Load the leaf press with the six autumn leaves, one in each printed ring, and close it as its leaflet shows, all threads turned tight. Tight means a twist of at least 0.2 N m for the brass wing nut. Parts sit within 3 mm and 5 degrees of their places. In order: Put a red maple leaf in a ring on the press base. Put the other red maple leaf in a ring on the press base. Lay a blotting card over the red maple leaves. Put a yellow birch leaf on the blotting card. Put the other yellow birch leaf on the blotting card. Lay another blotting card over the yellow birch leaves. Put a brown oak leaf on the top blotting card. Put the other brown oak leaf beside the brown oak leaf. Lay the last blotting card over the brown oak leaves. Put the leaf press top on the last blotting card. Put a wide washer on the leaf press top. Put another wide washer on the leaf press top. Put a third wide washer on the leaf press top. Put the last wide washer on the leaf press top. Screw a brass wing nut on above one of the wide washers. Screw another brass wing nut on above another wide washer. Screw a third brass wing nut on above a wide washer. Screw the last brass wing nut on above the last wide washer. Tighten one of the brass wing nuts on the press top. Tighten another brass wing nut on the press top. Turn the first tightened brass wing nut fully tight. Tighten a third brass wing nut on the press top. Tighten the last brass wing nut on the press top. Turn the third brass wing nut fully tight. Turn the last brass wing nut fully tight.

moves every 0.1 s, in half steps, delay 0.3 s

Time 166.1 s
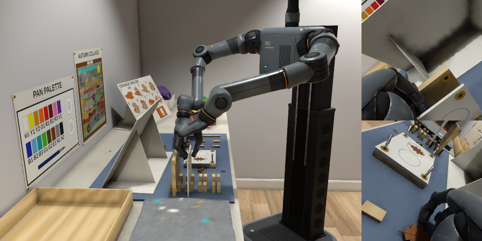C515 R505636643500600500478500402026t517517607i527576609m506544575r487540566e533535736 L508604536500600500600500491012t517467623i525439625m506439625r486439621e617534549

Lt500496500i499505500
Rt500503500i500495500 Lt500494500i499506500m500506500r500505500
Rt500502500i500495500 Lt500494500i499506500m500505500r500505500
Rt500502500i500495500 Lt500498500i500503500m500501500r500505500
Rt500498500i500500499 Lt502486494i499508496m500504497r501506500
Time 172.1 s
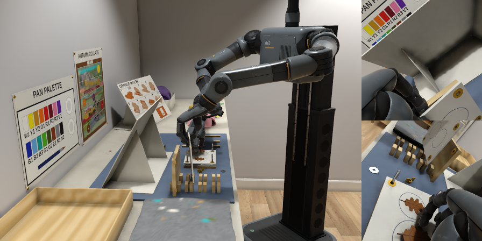C515 R519629604503600497455499411016t517523608i526567609m506544573r487540564e534552713 L508592536500600500600500491000t517461623i524446625m506447624r487449621e619529547

hold
hold
hold
Rt500499500i500501500m500500501r500500501
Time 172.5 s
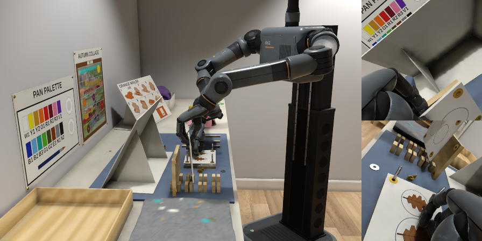C515 R519631604504600497455499411016t517523608i526567609m506544573r487540564e535552712 L508592536500600500600500491000t517461623i524446625m506447624r487449621e619528547

Ri500503500m500500502r500500502
Ri500504500
Rt500499500i500504500
Rr500500501
Ri500502500
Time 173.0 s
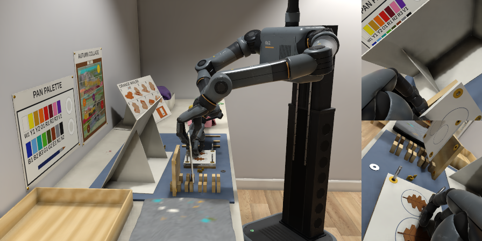C515 R519631604504600497455499411018t517522608i526569609m506544574r487540566e535552712 L508592536500600500600500491000t517461623i524446625m506447624r487449621e619528547

hold
Ri500500499
Ri500499500
hold
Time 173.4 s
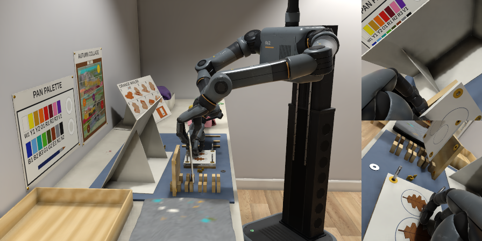C515 R519631604504600497455499411020t517521608i526572609m506544575r487540567e535552712 L508592536500600500600500491000t517461623i524446625m506447624r487449621e619528547

hold
R504500505
R504500507
R502500506
